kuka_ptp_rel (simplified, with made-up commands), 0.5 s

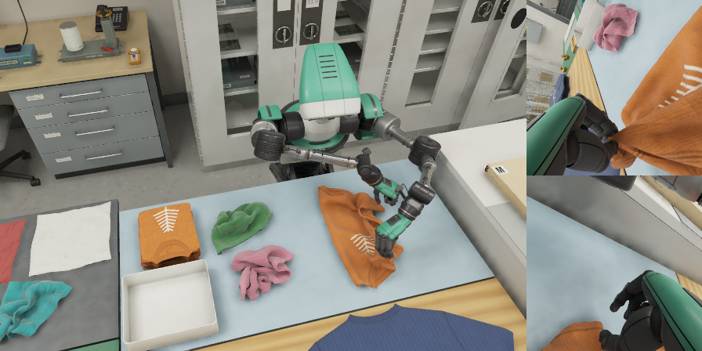R joints 143 13 -108 98 115 -38 8, 486 161 857, 1 3 -100, 30 95 3, 15, tips 15 26 124, 15 68 125, 6 44 74, -10 40 66, -21 39 59. L joints 115 27 -73 64 100 -68 -58, 724 63 903, 39 2 -92, -6 100 0, 0, tips 10 -49 120, 18 -58 125, 2 -58 126, -12 -51 121, -28 -53 109. Torso joints 77. Base. Camera 1444 -477 2077, -69 13 -71, 19 98 -1

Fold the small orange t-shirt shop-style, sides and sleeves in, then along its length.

R: PTP_REL {A1 -0.79, A2 0.35, A3 -3.21, A4 2.92, A5 -4.55, A6 4.10, A7 4.10}
R: GRIP(18.5)
R: SET_little({little_x -0.2, little_y 0.0, little_z -1.2})
L: PTP_REL {A1 0.03, A2 0.06, A3 0.01, A4 0.10, A5 0.00, A6 -0.01, A7 0.05}
